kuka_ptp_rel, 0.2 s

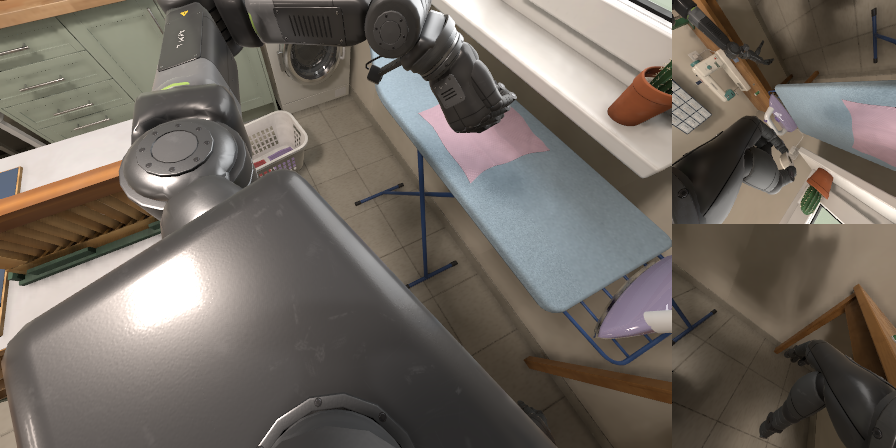R joints -38 16 17 112 14 -42 11, 213 -397 665, -3 -4 -100, 95 -30 -2, 96, tips 15 -12 123, 21 106 124, 4 106 125, -13 107 122, -28 104 102. L joints 86 68 -77 129 88 -39 -100, 450 130 1121, 91 -33 -26, 42 75 51, 10, tips 15 -29 124, 15 -63 125, 7 -45 63, -10 -42 56, -22 -42 51. Torso joints 323. Base. Head 50 66. Camera 37 46 1390, 24 31 -92, 77 -64 -2

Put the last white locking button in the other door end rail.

R: PTP_REL {A1 -0.31, A2 -0.08, A3 0.08, A4 0.19, A5 0.02, A6 0.23, A7 -0.01}
L: PTP_REL {A1 0.07, A2 0.33, A3 0.08, A4 0.48, A5 -0.12, A6 0.02, A7 0.24}
L: GRIP(0.0)
SET_base({forward -9.2, left 1.2, turn_left 1.10})
